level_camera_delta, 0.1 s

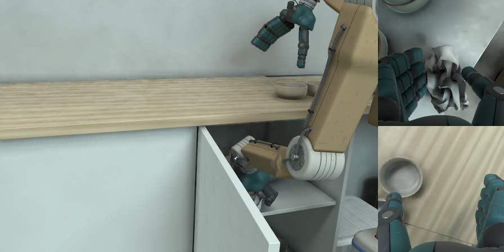R 344 143 1448, -43 90 -6, -68 -28 67, 156, tips 0 -96 181, 43 93 184, 14 93 184, -14 93 184, -43 93 184. L 251 626 1248, 24 81 54, 79 16 -59, 75, tips 0 56 180, 43 -44 184, 14 -44 184, -14 -44 184, -43 -44 184. Camera 1164, 1 29 96, 100 -3 0

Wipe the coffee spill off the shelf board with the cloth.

R501500500i500500500m500500500r500500500l500500500 L524501505500500500485t500494500i500502500m500502500r500502500l500503500
